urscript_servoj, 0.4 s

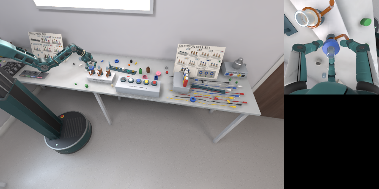R joints -26 24 83 -12 -69 -162, 538 198 127, 0 0 -100, -99 -14 0, 53, tips 0 -35 153, 30 17 153, -30 17 152. Torso joints 835. Base. Camera 866 -908 986, 9 61 -79, 98 -18 -3
servoj([-0.4533, 0.4204, 1.4545, -0.2132, -1.2073, -2.8269])
rq_move(164)
set_thumb([0.000, -0.035, 0.153])
set_index([0.030, 0.017, 0.153])
set_middle([-0.030, 0.017, 0.152])
set_torso([0.835])
set_base([0.000, 0.000, 0.0000])

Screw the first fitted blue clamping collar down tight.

servoj([-0.4522, 0.4193, 1.4544, -0.2130, -1.2057, -2.8243])
rq_move(179)
set_thumb([0.000, -0.029, 0.153])
set_index([0.025, 0.014, 0.153])
set_middle([-0.026, 0.015, 0.152])
